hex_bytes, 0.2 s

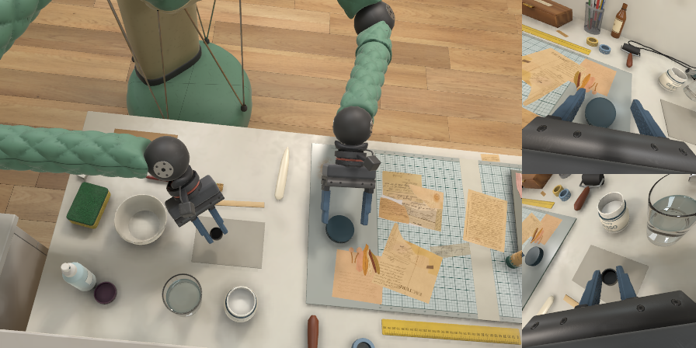R -31 958 290, 46 74 -49, -83 16 -54, 27. L 258 950 327, -4 49 -87, -100 -9 -1, 82. Camera 1020, 7 91 41, 100 -7 0

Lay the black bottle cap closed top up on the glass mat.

8C672975888874F97DC8D87B82C75C74B91F6EE4B7
